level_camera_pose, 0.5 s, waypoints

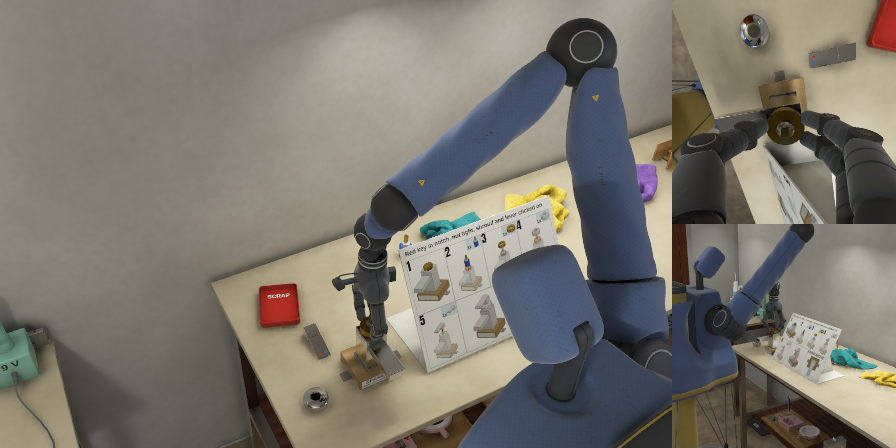R 54 1163 1052, 0 100 0, -22 0 98, 41, tips 0 -32 176, 15 31 178, -15 32 178. Camera 1316, -1 64 77, 100 2 0
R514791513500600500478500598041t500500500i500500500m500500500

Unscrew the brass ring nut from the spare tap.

R514791513500600499535501594053t500494500i500507500m500506500
